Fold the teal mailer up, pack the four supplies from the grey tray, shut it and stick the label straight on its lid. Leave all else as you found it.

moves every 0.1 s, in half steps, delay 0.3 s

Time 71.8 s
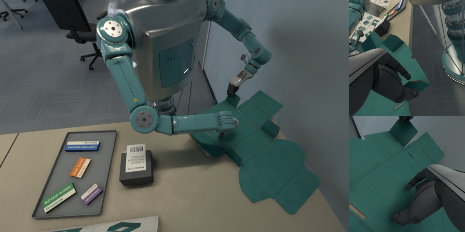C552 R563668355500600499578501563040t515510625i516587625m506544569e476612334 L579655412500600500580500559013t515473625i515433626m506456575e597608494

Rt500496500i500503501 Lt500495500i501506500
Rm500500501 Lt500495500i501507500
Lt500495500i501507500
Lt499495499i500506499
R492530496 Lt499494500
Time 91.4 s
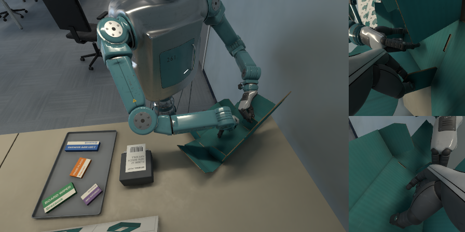C552 R562662356499600499581501558041t515508624i515584625m506544573e474611332 L592655366547570447574501567000t515460623i517448625m507455564e590622477

R418442485503496501500t499496501i498504502e428470465
R409462484t500503500i499498501
R401484485501498502500t500506500i500496500m500500501
R403500486t500506499i500496499 Lt505477490m500500499
R414510487t501513498i502487497m500500497
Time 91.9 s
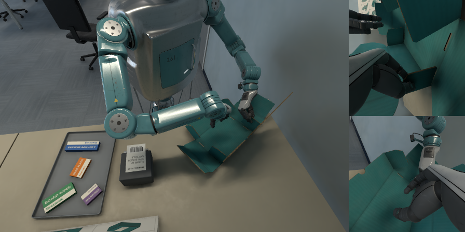C552 R546642354501600500578500562023t515519624i515572625m506543574e459603322 L592655366547570447574501567000t515460623i517448625m507455564e590622477

R445530490t500503500i500498500m500500501
R475546496t500504499i500496499m500500499
R494546500t499496501i499505501m500500502
R500536500i499503501
R502520499
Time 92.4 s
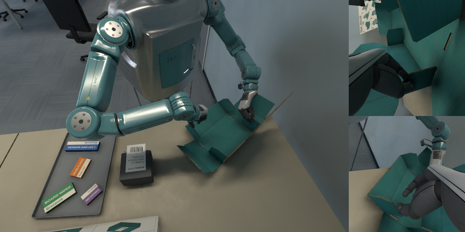C552 R523643351500600500578500563006t516531623i516561624m506543572e436600321 L592655366547570447574501567000t515460623i517448625m507455563e590622477

hold
hold
Rt500502500i500497500
Rt500504500i500495500
Rt500504500i500495500
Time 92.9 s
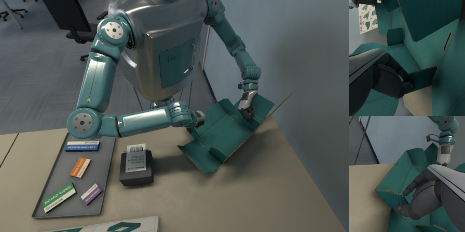C552 R522650351500600500578500563013t515527624i515566625m506543574e435603322 L592655366547570447574501567000t515460623i517448625m507455563e590622477

Rt500504500i501495500
Rt500503500i501495500
R500502500t500503500i501495500
Rt500503500i500495500
Rt500503500i500495500
Rt500504500i501494500
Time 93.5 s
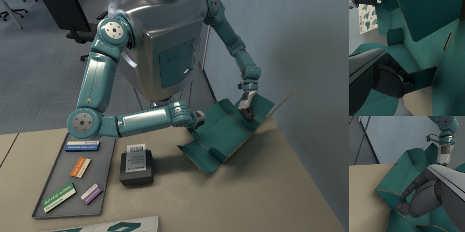C552 R522650351500600500578500563004t515532624i516560626m506543574e435603322 L592655366547570447574501567000t515460623i517448625m507455563e590622477

Rt500504500
Rt500504500
Rt500501500i500497499
Rt501509497i502488496m500500498
Rt502518493i504479491m500500497
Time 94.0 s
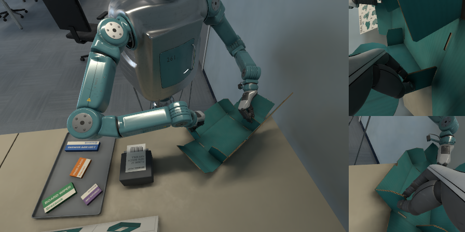C552 R522651351500600500578500563000t515536624i517553626m506543574e435603322 L592655366547570447574501567000t515460623i517448625m507455563e590622477

Rt503525489i505474487m500500497 Lt506477490
Rm500500497
Rt503525489i505475487m500500497
Rm500500497
Rm500500497
hold
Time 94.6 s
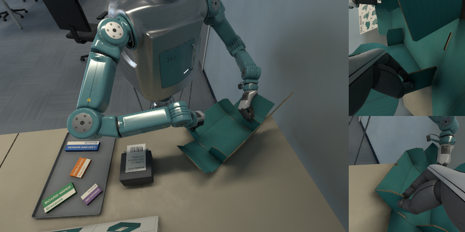C552 R522651351500600500578500563000t516538624i517550625m506543571e435603322 L592655366547570447574501567000t515460623i517448625m507455563e590622477

R502500499m500500497
R506500498
R511500496m500500497
R520502486
R525504476
R527506469m500501499
